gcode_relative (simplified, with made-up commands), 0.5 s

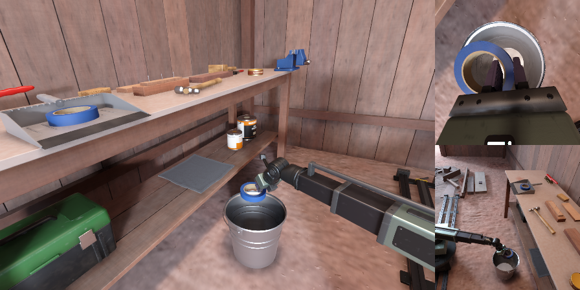R 716 -267 359, 50 -32 -81, -54 -84 0, 23. Camera 382 506 923, 54 -74 -39, -82 -57 -6

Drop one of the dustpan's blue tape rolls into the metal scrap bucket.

G91 G1 X0.8 Y-0.1 Z0.2 A-0.2 B-0.4 C0.0 S51.6
